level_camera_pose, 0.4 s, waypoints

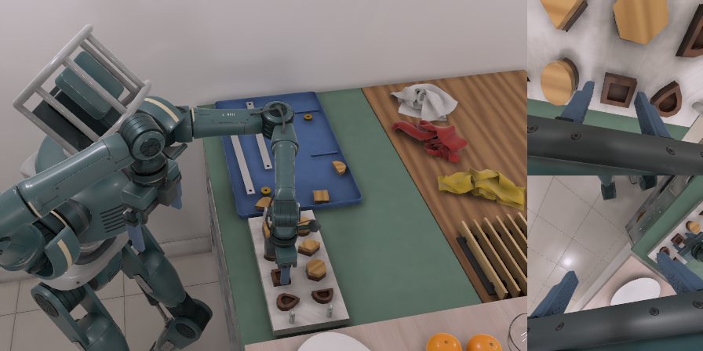R -195 796 728, 0 100 0, 47 0 88, 110. L 52 1181 916, -1 100 -1, 18 0 -98, 57. Base. Camera 1239, 0 68 73, 100 0 0
R451699432500600500547500588110 L513795479499600499518500402057 B500500500

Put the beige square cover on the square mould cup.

L521783499499600500481499402057
